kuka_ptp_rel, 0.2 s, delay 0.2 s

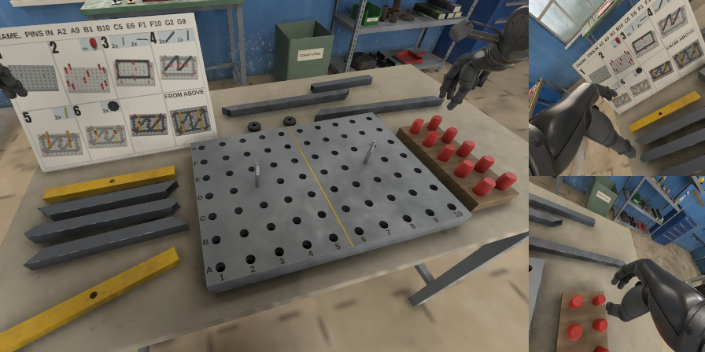R joints 113 48 -103 56 84 -60 26, 683 -448 116, 0 0 -100, 97 -26 0, 34, tips 15 22 125, 24 71 125, 6 71 125, -10 40 66, -22 39 60. L joints 140 74 -101 110 82 -91 50, 458 388 232, 0 0 -100, -96 -29 0, 96, tips 15 12 123, 23 -106 124, 6 -106 125, -10 -41 66, -22 -39 60. Torso joints 207. Base. Head 0 41. Camera 142 0 440, 67 0 -74, 0 -100 0

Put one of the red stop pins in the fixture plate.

R: PTP_REL {A1 -0.15, A2 0.00, A3 0.02, A4 -0.08, A5 0.00, A6 0.13, A7 -0.05}
R: GRIP(33.9)
